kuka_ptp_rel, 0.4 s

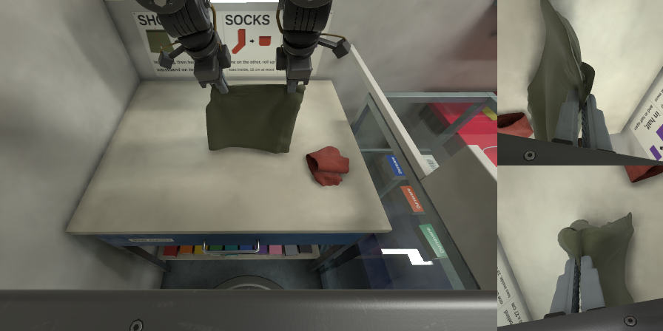R joints 124 8 -119 90 -68 14 80, 612 -112 371, 32 -7 -94, -95 -1 -32, 4. L joints 124 13 -121 95 -49 14 -95, 612 67 369, 32 -21 -92, 94 1 33, 6. Torso joints 671. Base. Head 0 54. Camera 123 0 696, 58 0 -81, 0 -100 0

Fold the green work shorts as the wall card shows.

R: PTP_REL {A1 -0.58, A2 1.70, A3 1.59, A4 9.85, A5 -0.24, A6 -5.98, A7 7.78}
R: GRIP(0.0)
L: PTP_REL {A1 -0.12, A2 1.45, A3 0.62, A4 9.27, A5 0.14, A6 -7.63, A7 5.21}
L: GRIP(4.8)
